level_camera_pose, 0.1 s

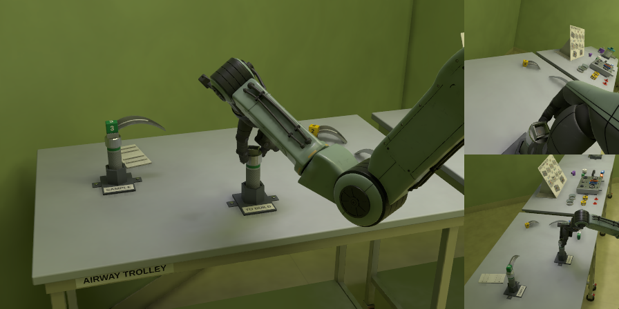R 46 570 1268, -16 96 21, 79 0 61, 20, tips 19 29 148, 20 81 150, 9 54 76, -14 51 67. Base. Camera 697, 0 41 91, 100 1 0
R512642567484596521579500561020t500500500i500500500m500500500r500500500 B500500500

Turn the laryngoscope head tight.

R511642567488597523588500548006t501504499i501496499r500501500
